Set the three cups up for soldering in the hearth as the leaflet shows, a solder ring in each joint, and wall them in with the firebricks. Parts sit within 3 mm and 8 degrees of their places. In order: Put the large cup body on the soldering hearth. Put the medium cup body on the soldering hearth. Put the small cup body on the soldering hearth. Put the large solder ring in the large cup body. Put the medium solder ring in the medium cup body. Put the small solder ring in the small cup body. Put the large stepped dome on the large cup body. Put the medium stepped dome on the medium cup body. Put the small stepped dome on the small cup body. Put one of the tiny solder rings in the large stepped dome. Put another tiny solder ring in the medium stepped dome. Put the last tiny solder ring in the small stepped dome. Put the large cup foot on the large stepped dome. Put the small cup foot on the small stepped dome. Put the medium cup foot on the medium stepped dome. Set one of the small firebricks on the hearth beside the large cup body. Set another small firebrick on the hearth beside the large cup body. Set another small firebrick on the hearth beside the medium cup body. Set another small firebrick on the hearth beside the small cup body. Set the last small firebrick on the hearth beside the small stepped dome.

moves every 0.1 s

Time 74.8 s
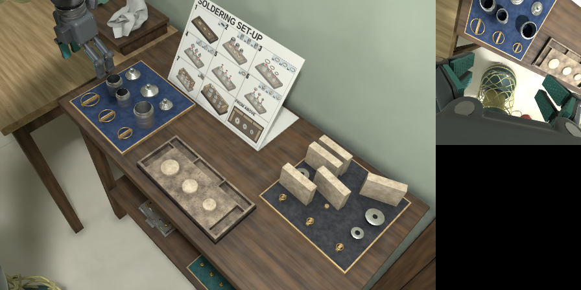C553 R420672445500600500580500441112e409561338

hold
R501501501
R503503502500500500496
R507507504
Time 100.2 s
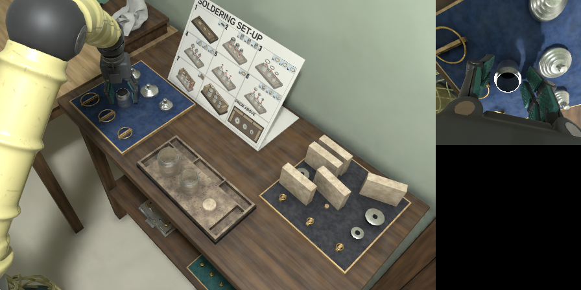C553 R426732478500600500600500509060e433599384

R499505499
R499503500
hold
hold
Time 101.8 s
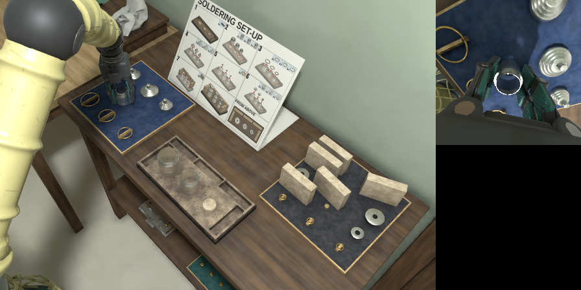C553 R425730477500600500600500509041e433598383

R499470500e502488487
R499465499
R503461494
R506462488
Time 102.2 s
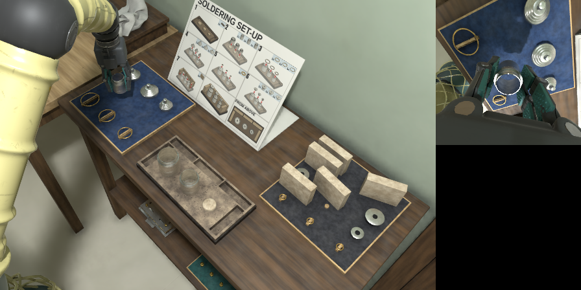C553 R425717477500600500600500509041e433591376

R514472477
R523484468
R527492465
R527497464e521490470
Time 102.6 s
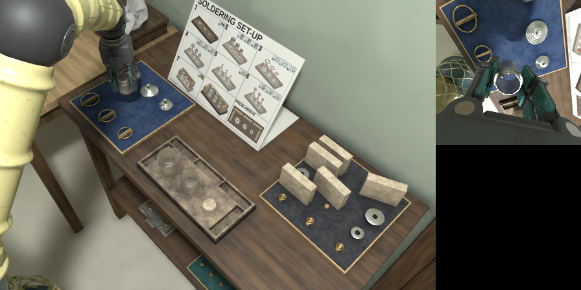C553 R433707466500600501600500509041e438583363

R527500464
R527502464
R526501463
R525499463
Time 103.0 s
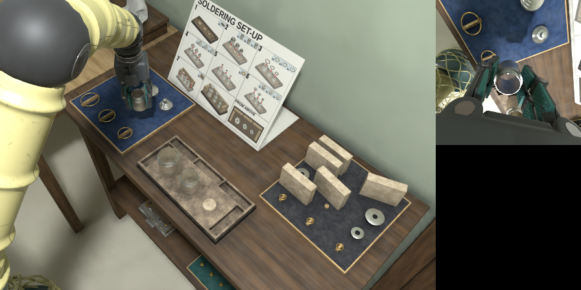C553 R446707447500600500600500509041e446579349

R526499463
R526501464
R527501465e517497469
R528500464
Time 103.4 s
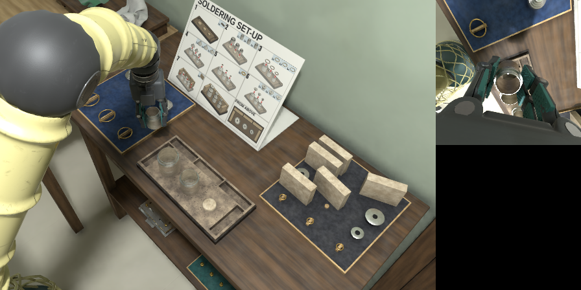C553 R458707431500600500600500509041e453577335

R527499464
R525499465
R524499466
R524500466
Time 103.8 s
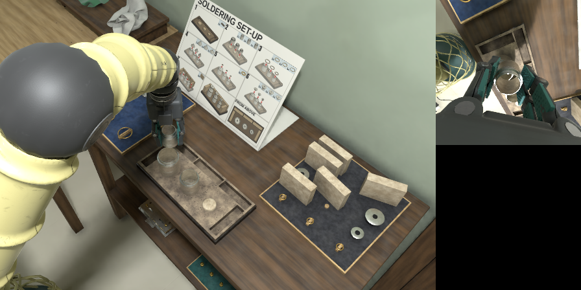C553 R470707415500600500600500509041e459576321

R526500464e512501467
R526500463
R526499464
R525499465
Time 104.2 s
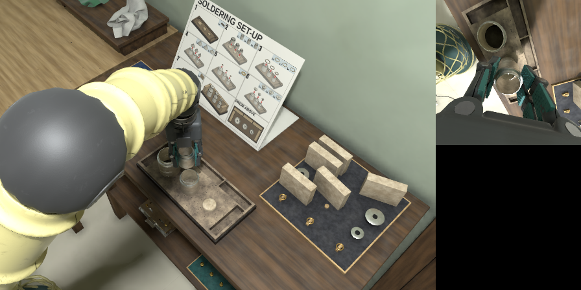C553 R480707401500600500600500509041e464576305

R526499465
R527502465e509506467
R522513471
R516524480
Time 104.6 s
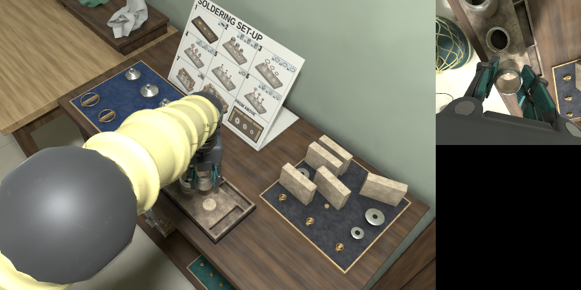C553 R493710384499600501600501509041e468579292

R508530491
R502529498
R500524500
R500517500
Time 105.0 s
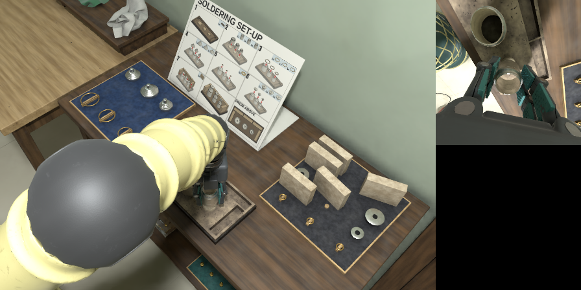C553 R495723382500600500600500509041e472583297

R499511500e505505504
R499506500
R499504500
R499503500
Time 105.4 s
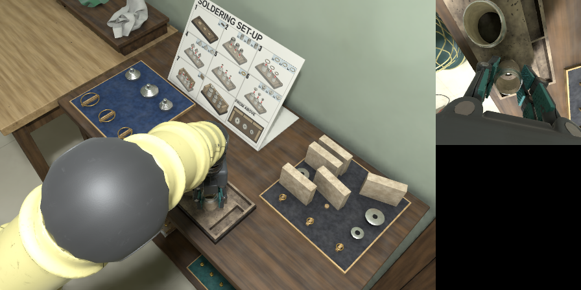C553 R495726382500600500600500509041e474584299

R499503500
R499502500
hold
hold
hold
